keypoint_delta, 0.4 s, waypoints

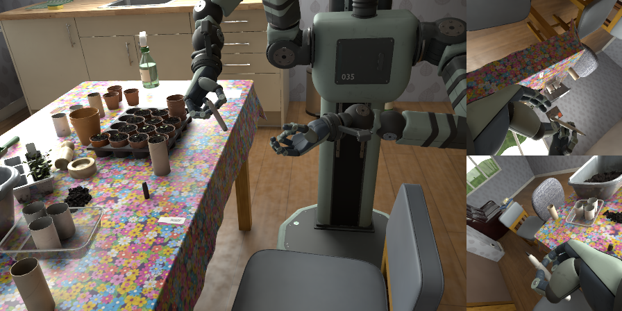R -57 302 728, 54 36 -76, -80 49 -34, 2, tips 15 28 90, 16 47 91, 5 37 53, -9 36 47. L 76 378 764, -74 -54 -40, 59 -81 0, 27, tips 12 -20 105, 20 -59 105, 5 -59 105, -9 -34 56. Camera 548, -3 48 88, 100 7 0

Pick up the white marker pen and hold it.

R576510496463459464473461472t501505498i501495497m500500500r500500500 L500500499496504503501497502t500501500i500501500m500500500r500500500
